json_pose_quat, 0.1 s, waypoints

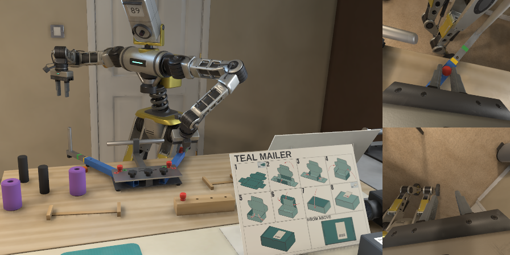R 340 -310 212, 0 0 -100, 25 -97 0, 43. L 172 360 54, -30 -50 -81, -86 51 0, 20. Base. Camera 1439 1546 670, -72 -64 -28, -67 74 4
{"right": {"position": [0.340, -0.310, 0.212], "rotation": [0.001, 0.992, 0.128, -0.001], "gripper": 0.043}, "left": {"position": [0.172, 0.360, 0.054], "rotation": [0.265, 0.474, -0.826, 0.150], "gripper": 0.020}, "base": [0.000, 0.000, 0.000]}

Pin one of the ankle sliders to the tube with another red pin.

{"right": {"position": [0.340, -0.310, 0.214], "rotation": [0.001, 0.992, 0.125, 0.000]}, "left": {"position": [0.172, 0.360, 0.053], "rotation": [0.264, 0.474, -0.827, 0.149], "gripper": 0.036}, "base": [0.001, 0.000, 0.001]}
